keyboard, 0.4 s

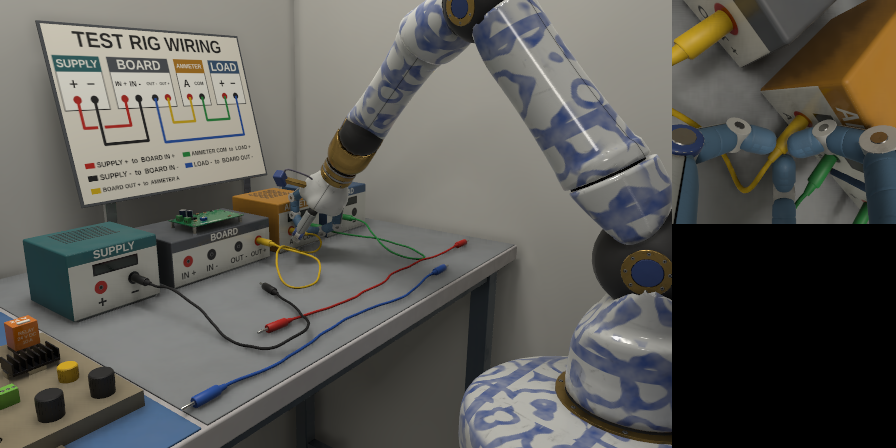R -67 281 1039, -44 79 43, 33 -30 89, 12, tips 0 -15 132, 10 6 130, -13 7 132. Base. Camera 323, 0 25 97, 100 0 0

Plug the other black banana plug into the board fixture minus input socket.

> d8 r6 s6 z16 index 4 2 0
